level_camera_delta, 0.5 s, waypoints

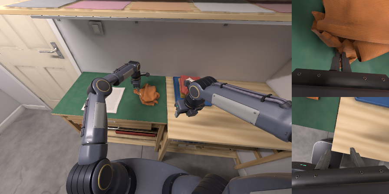R 184 477 301, -4 98 17, 98 0 19, 50. L -58 639 639, 10 99 0, -6 1 -100, 4. Base. Head 9 49. Camera 1459, 0 75 66, 100 0 0

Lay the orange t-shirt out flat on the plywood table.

R500500500500500500500 L482476507499496489496 B500499500 E501500
